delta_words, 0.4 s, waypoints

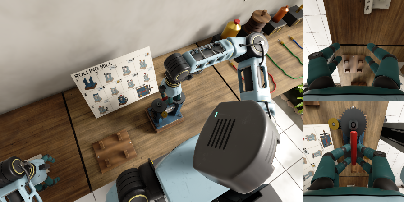R 98 632 301, 1 100 0, 44 0 -90, 7, tips 19 -11 131, 19 12 131, -19 13 131, -19 -11 131. L -387 714 -5, 0 100 0, -44 0 90, 61, tips 19 39 131, 19 -39 131, -19 -39 131, -19 39 131. Base. Camera 915, 3 91 40, 100 -4 0

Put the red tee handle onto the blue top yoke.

R down 2 tipaway 0 open 2t500498500i500502500m500502500r500498500 L right 0 tipaway 0 open 1t500500500i500500500m500500499r500500500
